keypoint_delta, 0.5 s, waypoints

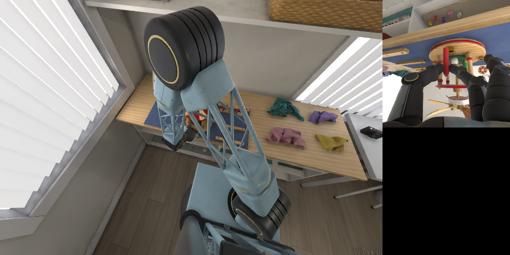R 15 783 441, 37 69 62, -83 -4 55, 8, tips 0 -17 176, 30 95 176, 0 14 178, -30 95 176. Base. Camera 899, 0 86 51, 100 0 0

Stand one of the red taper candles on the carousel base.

R510503529477501516488501503t500512495i500500500m500482492r500500500 B500500500
